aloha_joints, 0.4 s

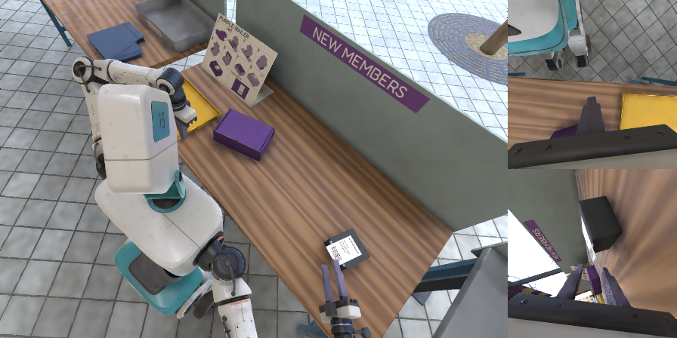R joints 90 128 -113 97 -5 66 3, 299 -501 92, 78 60 -20, -39 20 -90, 45. L joints 133 55 -95 124 -52 101 -107, 299 209 211, 0 -1 -100, -3 100 -1, 0. Torso joints 224. Base. Camera -28 -306 986, 44 25 -86, 63 -77 10
[2.321, 0.958, -1.656, 2.161, -0.908, 1.758, -1.859, 0.00, 1.564, 2.240, -1.967, 1.690, -0.095, 1.150, 0.060, 0.35, 0.224, 0.000, 0.000, 0.000]

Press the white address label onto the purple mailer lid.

[2.196, 0.901, -1.804, 1.818, -0.968, 1.625, -1.562, 0.00, 1.634, 2.134, -2.036, 1.626, -0.088, 1.111, 0.050, 0.00, 0.224, 0.000, 0.000, 0.000]
